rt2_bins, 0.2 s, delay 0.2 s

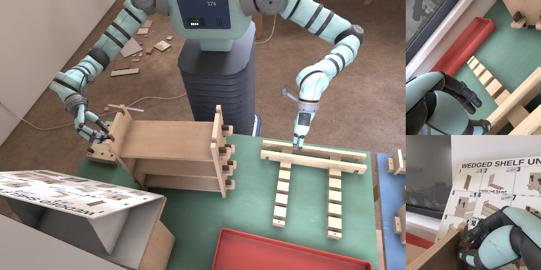R 645 -167 1113, 11 78 -62, 96 9 28, 4, tips 14 32 104, 19 48 105, 4 48 104. L 460 371 916, -1 0 -100, -100 4 1, 20, tips 13 -23 105, 18 -56 105, 4 -55 105. Base. Camera 991 298 1692, -53 -26 -81, -23 96 -15

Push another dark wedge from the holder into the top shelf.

0 128 129 125 131 122 126 255 128 128 128 128 128 128 128 128 128 128 128 128 128 128 128 194 128 128 128 128 128 128 128 128 128 128 128 128
